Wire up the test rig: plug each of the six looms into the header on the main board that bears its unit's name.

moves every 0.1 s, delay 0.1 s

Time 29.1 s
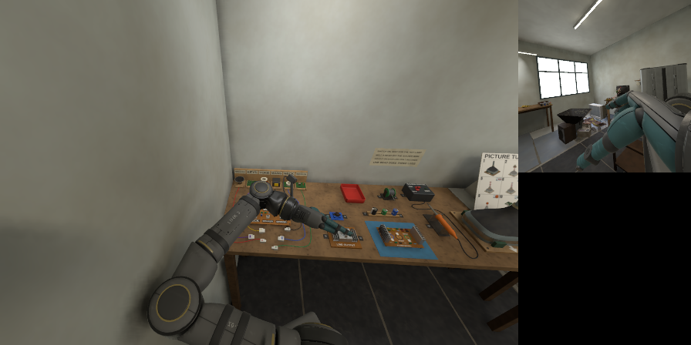C536 R550609339588547505526460412061t513489603i513589604m505537563e462608289

B529496428
B529496429
B525496436
B521497447
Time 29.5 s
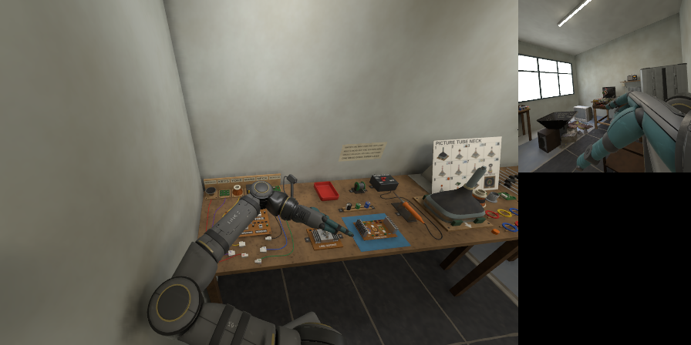C536 R551609339588547505526460412061t513489603i513589604m505537563e462608288

B514498463
B508500481
B509501486
B521503474
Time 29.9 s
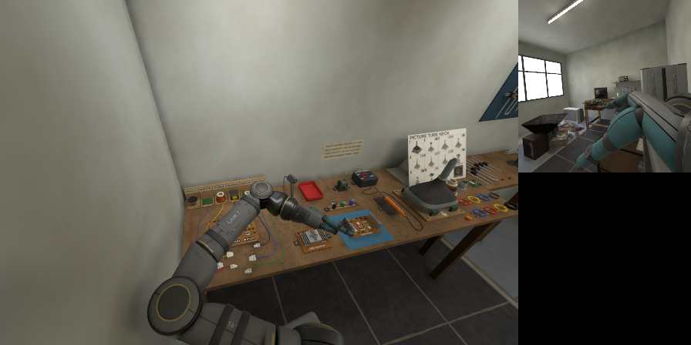C536 R550609339588547505526460412061t513489603i513589604m505537563e462608291

B535503457
B542504448
B539504451
B527503466
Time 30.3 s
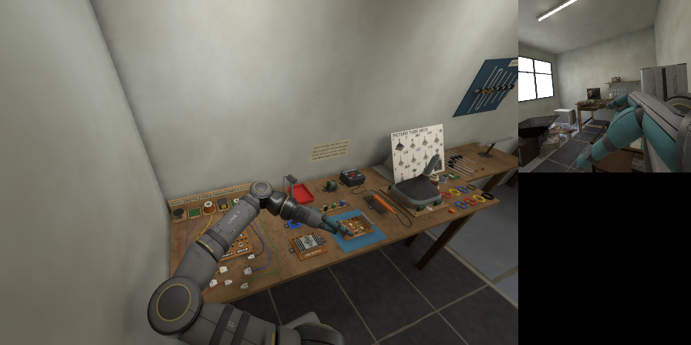C536 R551609339588547505526460412061t513489603i513589604m505537563e463608288

hold
hold
hold
hold
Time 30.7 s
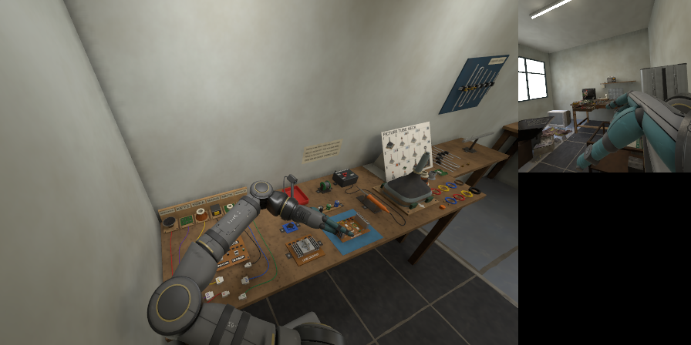C536 R551609339588547505526460412061t513489603i513589604m505537563e462608291

hold
hold
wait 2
R505499503498499499500
R513497508494497498500e503493506
